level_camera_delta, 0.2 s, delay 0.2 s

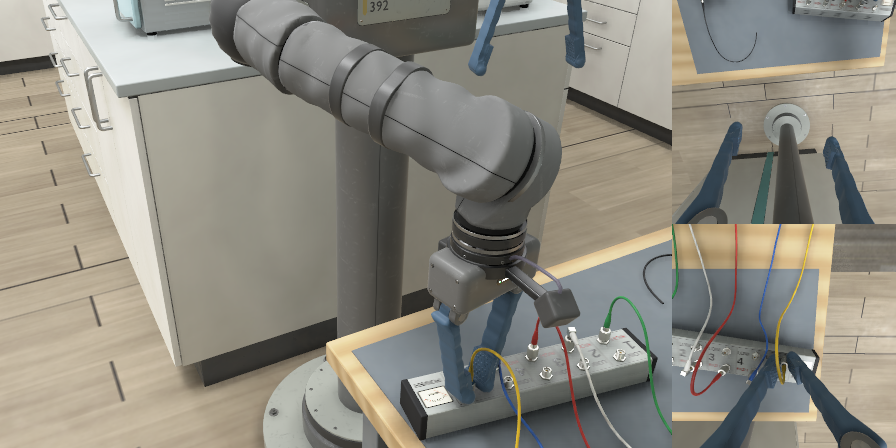R 130 490 504, 0 100 0, -81 0 -59, 10. L 251 284 883, 0 100 0, -98 0 -21, 124. Camera 546, 0 52 86, 100 1 0

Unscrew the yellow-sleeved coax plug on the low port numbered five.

R500500500500441500510 L500500500
